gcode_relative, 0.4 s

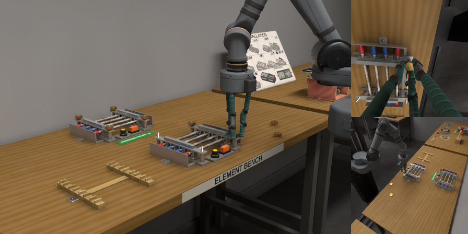R 431 197 57, -1 0 -100, -69 -72 0, 26. Base. Camera -287 1232 487, 66 -70 -29, -73 -68 -1

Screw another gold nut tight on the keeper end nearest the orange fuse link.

G91 G1 X-1.0 Y0.2 Z-0.2 A-0.1 B-0.2 C-47.9 S20.0
